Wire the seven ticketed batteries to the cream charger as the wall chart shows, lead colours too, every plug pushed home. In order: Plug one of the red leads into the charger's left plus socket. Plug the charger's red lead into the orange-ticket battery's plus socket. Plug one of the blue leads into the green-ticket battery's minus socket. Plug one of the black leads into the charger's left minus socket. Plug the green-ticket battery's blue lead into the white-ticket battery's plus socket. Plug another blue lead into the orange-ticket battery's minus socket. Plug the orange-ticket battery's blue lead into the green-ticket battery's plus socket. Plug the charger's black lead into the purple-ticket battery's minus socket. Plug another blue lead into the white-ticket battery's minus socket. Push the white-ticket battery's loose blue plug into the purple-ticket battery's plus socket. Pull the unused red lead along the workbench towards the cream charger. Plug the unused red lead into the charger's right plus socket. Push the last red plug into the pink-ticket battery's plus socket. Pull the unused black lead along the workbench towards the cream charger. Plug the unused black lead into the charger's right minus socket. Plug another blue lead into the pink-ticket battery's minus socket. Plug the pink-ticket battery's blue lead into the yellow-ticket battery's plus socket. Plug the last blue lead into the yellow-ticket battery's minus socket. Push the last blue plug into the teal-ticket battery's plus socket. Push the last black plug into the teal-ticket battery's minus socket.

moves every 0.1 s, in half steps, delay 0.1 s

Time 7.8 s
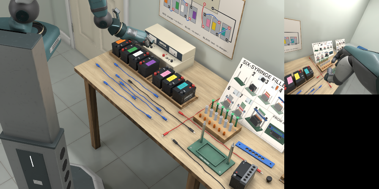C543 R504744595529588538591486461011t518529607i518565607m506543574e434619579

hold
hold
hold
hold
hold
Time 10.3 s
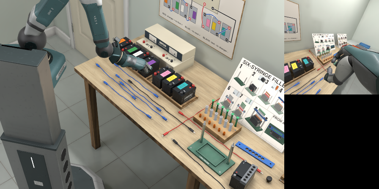C543 R504780593529587539591486461011t518529607i518565607m506543574e434654579

R497540504e509548500
R497542504e509548500
R497544504e512550501
R496544504e512550501
R495542507e512550501
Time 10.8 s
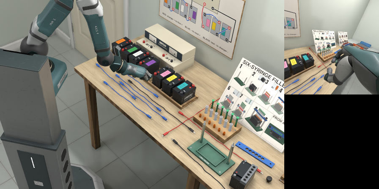C543 R504792593529587539591486461011t518529607i518565607m506543574e434666579

R495538507e509546500
R495538507e509546500
R496542506e512550501
R498544505e513550500
R498542505e512550501
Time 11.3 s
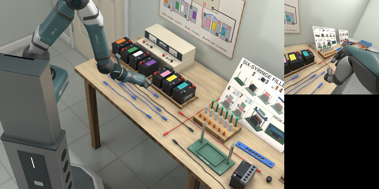C543 R504803593529587539591486461011t518529607i518565607m506543574e434677579

R496542506e512548501
R495540507e510548502
R496540506e510548502
R496536506e507546501
R496530506e503542501
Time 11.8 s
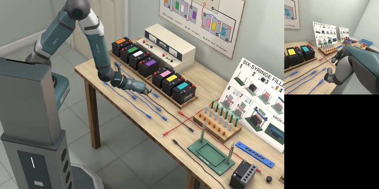C543 R504814593529587539591486461011t518529607i518565607m506543574e434688579

R496524506e503534501
R496516506e507526501
hold
hold
hold
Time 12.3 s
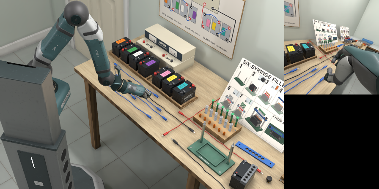C543 R504819593530587539591486461011t518529607i518565607m506543574e432694579

hold
R509516491501506502500
R522530473503512501500
R538546455505516502500
R550556439505520502500
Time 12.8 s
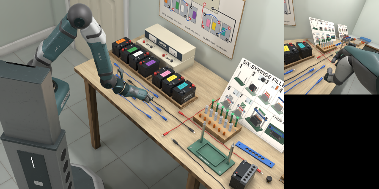C543 R507823589531587538589488456011t518528607i518565607m506543574e436697577

R556560428506522504500
R556562423506522504500
R554564420505522502500
R553564422507520501500
R543566434505518502500
